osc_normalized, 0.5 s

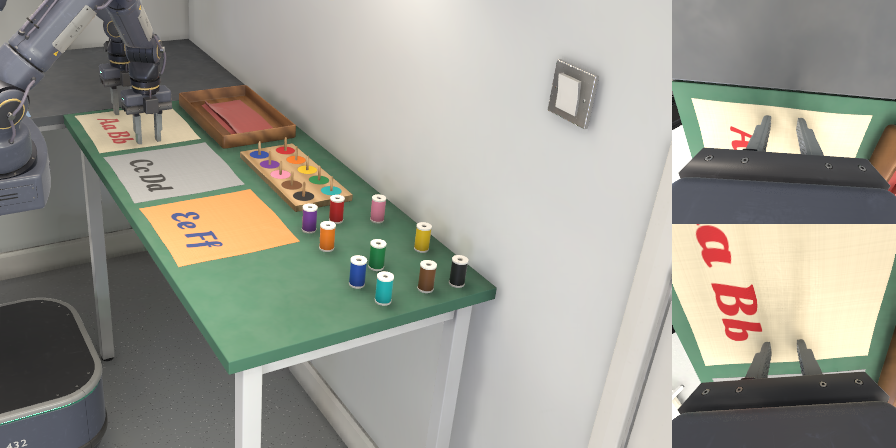R 426 -9 793, 0 0 -100, 100 0 0, 36. L 428 192 793, 0 1 -100, 100 0 0, 37. Base. Camera -124 -1863 1617, 45 75 -48, 88 -48 6

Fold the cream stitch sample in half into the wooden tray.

[0.000, 0.000, 0.000, 0.000, 0.000, 0.000, 0.43, 0.000, -0.003, -0.001, 0.001, -0.005, -0.014, 0.43, 0.000, 0.000, 0.000]
